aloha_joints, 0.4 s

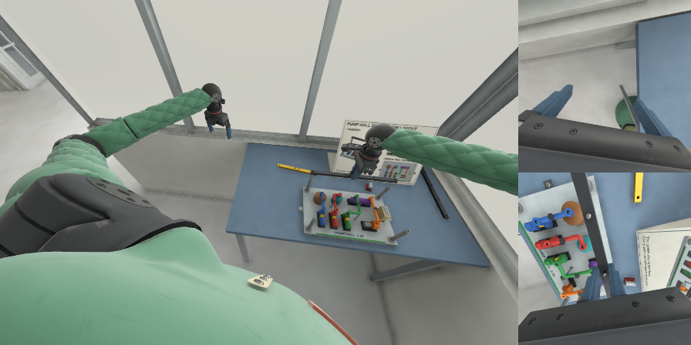R joints 84 36 -101 106 80 -77 -41, 723 -82 167, 0 0 -100, 93 38 0, 15. L joints 19 68 -21 105 70 -94 22, 658 588 171, 0 0 -100, 0 -100 0, 110. Torso joints 802. Base. Camera 128 41 754, 54 31 -78, 50 -87 0
[0.334, 1.190, -0.375, 1.831, 1.216, -1.641, 0.379, 1.00, 1.465, 0.633, -1.766, 1.856, 1.404, -1.342, -0.707, 0.14, 0.802, 0.000, 0.000, 0.000]

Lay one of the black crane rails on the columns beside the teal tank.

[0.334, 1.190, -0.375, 1.831, 1.216, -1.640, 0.379, 1.00, 1.445, 0.638, -1.775, 1.851, 1.384, -1.329, -0.711, 0.06, 0.802, 0.000, 0.000, -0.001]
